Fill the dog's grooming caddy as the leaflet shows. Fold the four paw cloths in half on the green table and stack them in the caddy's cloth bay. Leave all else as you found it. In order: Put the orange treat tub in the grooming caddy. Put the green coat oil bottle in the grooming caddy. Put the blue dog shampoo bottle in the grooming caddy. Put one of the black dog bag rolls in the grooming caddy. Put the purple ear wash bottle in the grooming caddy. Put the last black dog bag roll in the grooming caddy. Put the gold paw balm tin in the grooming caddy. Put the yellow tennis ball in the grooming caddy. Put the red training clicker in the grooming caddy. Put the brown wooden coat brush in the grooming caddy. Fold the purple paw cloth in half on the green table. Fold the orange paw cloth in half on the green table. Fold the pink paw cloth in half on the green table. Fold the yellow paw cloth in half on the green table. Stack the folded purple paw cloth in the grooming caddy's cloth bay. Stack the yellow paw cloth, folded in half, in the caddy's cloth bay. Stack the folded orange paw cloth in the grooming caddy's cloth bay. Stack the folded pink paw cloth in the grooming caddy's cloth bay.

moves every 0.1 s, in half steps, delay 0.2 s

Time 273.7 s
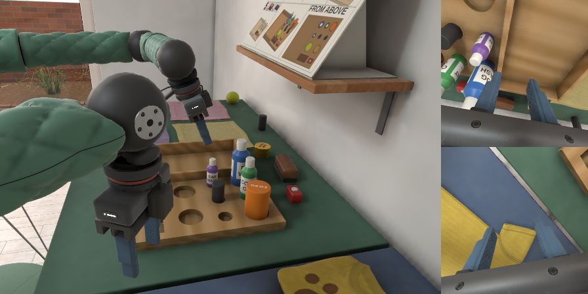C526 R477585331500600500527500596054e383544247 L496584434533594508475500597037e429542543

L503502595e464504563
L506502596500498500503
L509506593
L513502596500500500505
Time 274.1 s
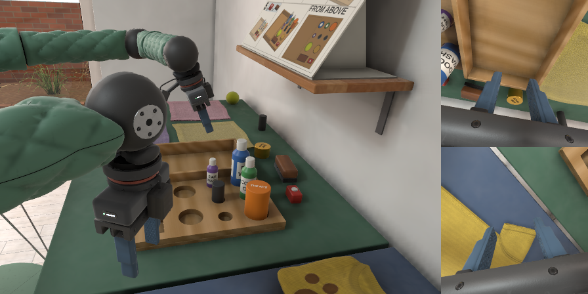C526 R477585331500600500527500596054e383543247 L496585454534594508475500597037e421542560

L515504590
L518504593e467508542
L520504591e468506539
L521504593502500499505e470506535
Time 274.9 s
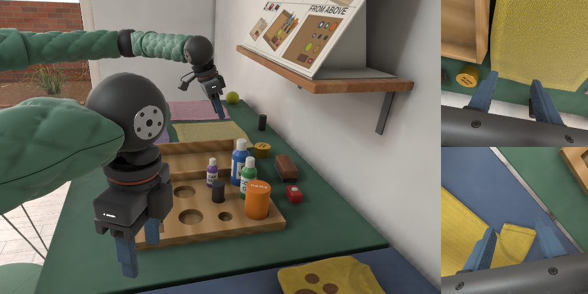C526 R477585331500600500527500596054e383544247 L506588494533594509475500597047e403545583

L530506588
L539506584
L552508571
L566510563
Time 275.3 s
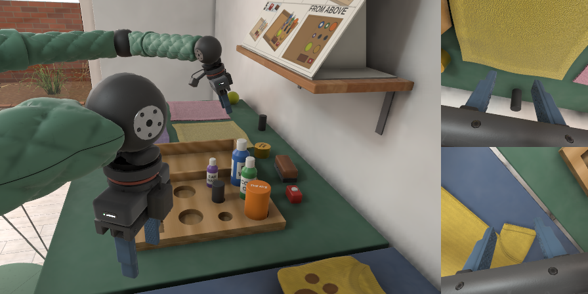C526 R477585331500600500527500596054e383544247 L513590512533594509475500597051e398547589

L575512547e535508466
L584510535e545502455
Re512498504 L586510524
L583514519e556514439
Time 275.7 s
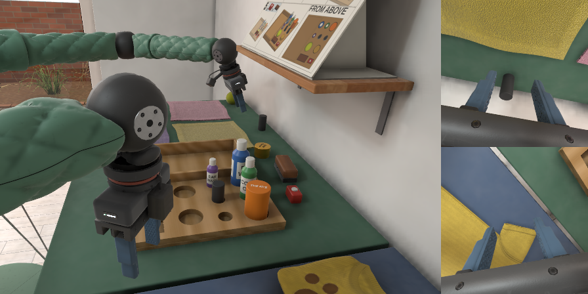C526 R477585331501600500527500596054e383544247 L529593523533594508475500597051e403547584

L569520515
L550540511
L533538507
L520538506
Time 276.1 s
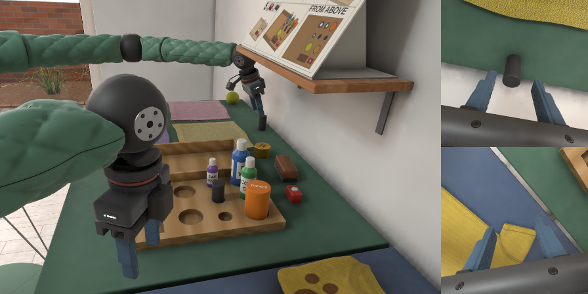C526 R477585331500600500526500596054e383545247 L543597526533594509475500597051e409549576

L512534504
L508526502
L504516502
L501508502
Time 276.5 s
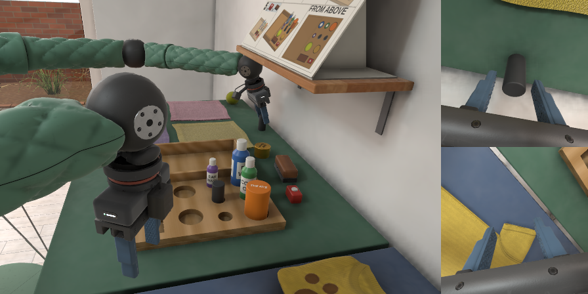C526 R477585331500600500527500596054e383545247 L548606527533594509475500597051e413554572

L501502502
hold
hold
hold
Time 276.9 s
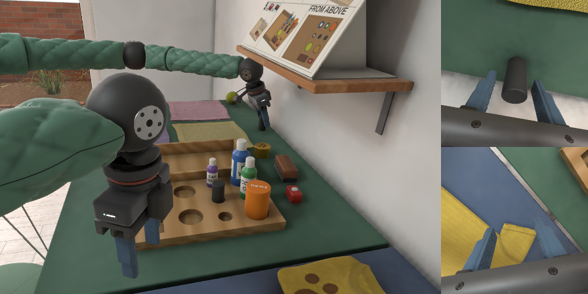C526 R477585331500600500527500596054e383545247 L549608527533594509475500597051e413555571

L496496500500500500493
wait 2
L498496501500500500493
L498496501500500500493
L498496501500500500493
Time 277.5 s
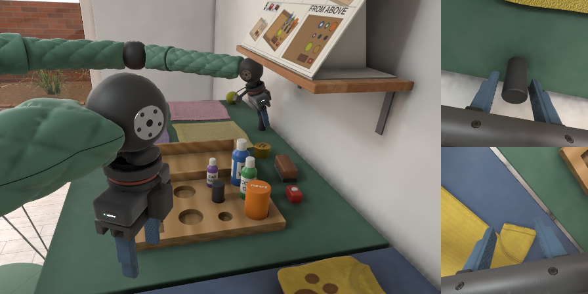C526 R477585331500600500527500596054e383545247 L548608527533594509475500597041e413555571

L498498501499498498493
L498498501499500498493
L497498502500500500493
hold
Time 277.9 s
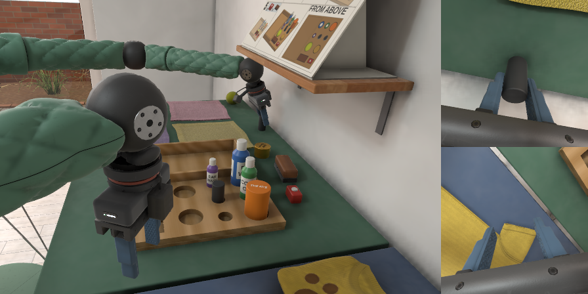C526 R477585331500600500527500596054e383545247 L549608527533594509474500597029e413555571

L498498501500500500493
L498498501500500500504
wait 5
L496492500
L496486500
L493476500e508488490
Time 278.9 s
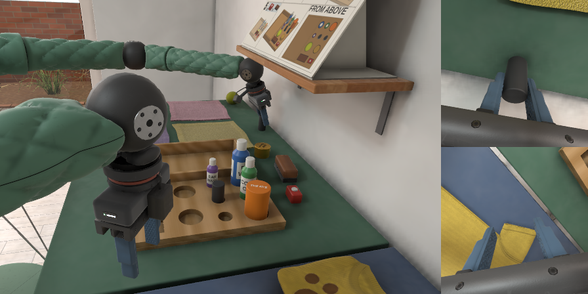C526 R477585331500600500527500596054e383545247 L549608527533594509475500597029e413555571

L485468498
L466458491
L443460484
L425464479
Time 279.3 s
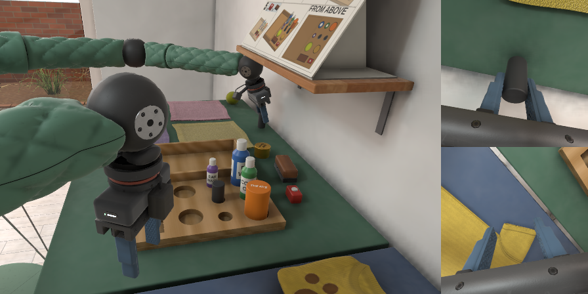C526 R477585331500600500527500596054e383544247 L547603526533594509475500597029e411551574

L415470474e468494535
Re512498504 L410474470e468492535
L412476470e472492530
L412484466e474502526
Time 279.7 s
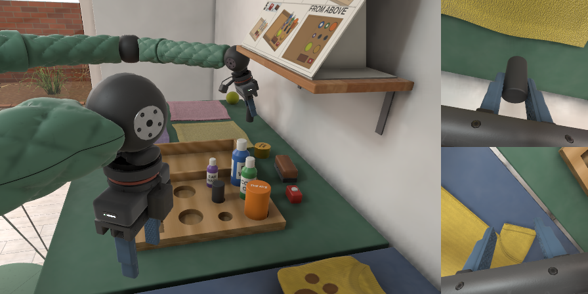C526 R477584331500600500527500596054e383542247 L531596521534594509475500597029e403548584

L417474455e480494520
Re512498504 L421480446
L430484438
L437482426
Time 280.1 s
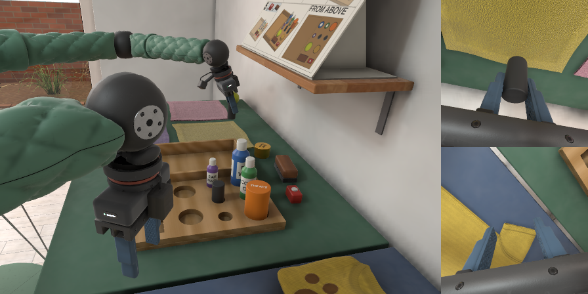C526 R477585331501600500527500596054e383545247 L514592513534594509475500597029e397547590

L446494423
L456492416
L462492413
L465494411
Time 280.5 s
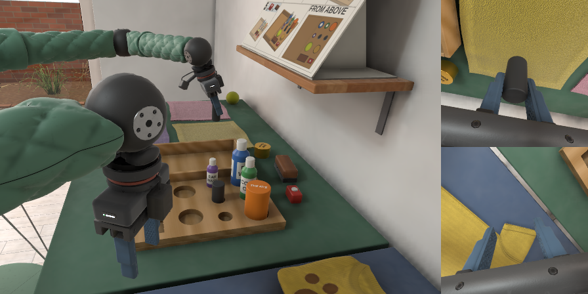C526 R477585331500600500527500596054e383544247 L501590498533594509475500597029e400546587

L465494411
L464494414e542500454
L463494412e543498452
L465494411e545500448
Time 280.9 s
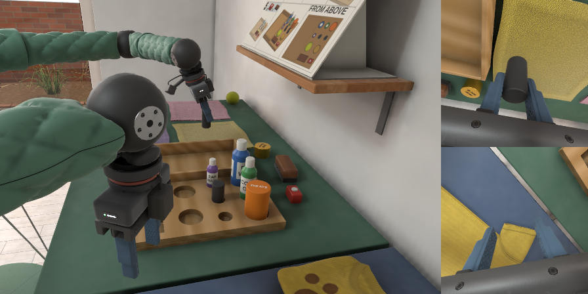C526 R477585331500600500527500596054e383544247 L494589480533594509475500597029e407546579

L468494412e546502442
L469494411e547502440
L475494412e545504436
L483496409e548506430
